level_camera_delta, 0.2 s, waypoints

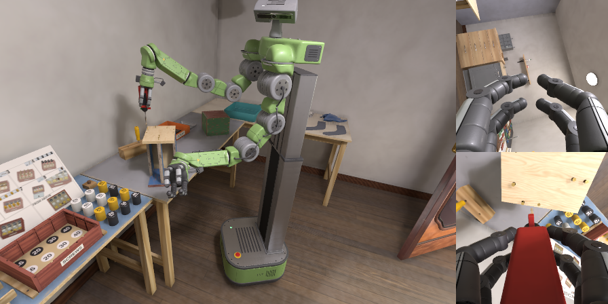R -424 370 1206, -21 98 -7, 34 1 -94, 35, tips 18 -25 145, 18 25 145, -18 26 146, -18 -24 145. L -145 447 593, 8 -21 -97, -20 -96 19, 11, tips 18 14 147, 18 -14 146, -18 -14 147, -18 14 146. Base. Camera 1620, 2 47 88, 100 -5 0

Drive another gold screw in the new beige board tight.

R494501517501505499486t501540479i500447466m500446465r500551466 L500501500500500500501t500500500i500500500m500500500r500500500 B500500500
